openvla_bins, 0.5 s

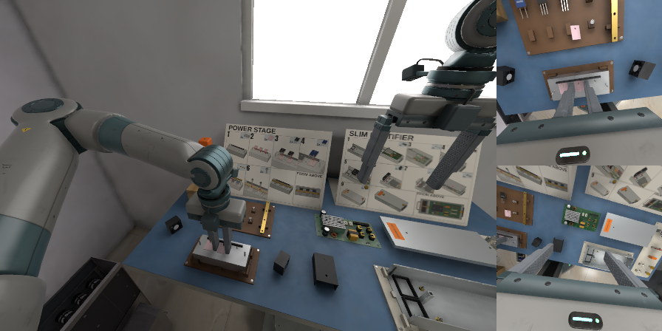R 320 29 353, 0 85 52, 99 8 -13, 128. L -72 222 456, 0 85 53, 97 13 -21, 24. Base. Camera 483, 0 -85 -53

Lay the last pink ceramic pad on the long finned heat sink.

128 128 128 128 128 128 255 132 100 126 128 128 128 48 128 128 128
